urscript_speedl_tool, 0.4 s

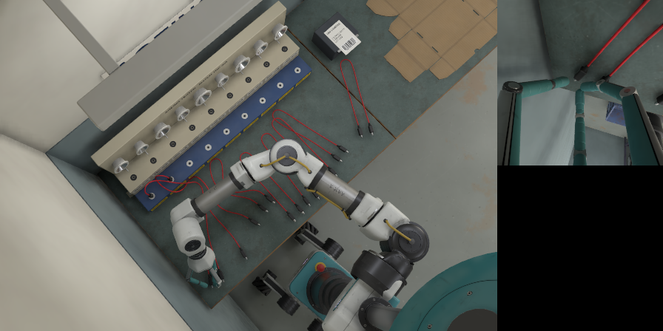R -123 1491 -121, 17 85 -50, 94 1 33, 14, tips 0 -27 200, 6 4 200, -6 3 200. Base. Camera 1525, 0 98 18, 100 0 0

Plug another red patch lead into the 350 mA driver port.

speedl(in_tool([0.020, 0.000, 0.009, 0.00, 0.00, 0.00]), a=5)
rq_move(236)
set_thumb([0.000, 0.000, 0.000])
set_index([0.000, 0.000, 0.000])
set_middle([0.000, 0.000, 0.000])
set_base([0.000, 0.000, 0.000])
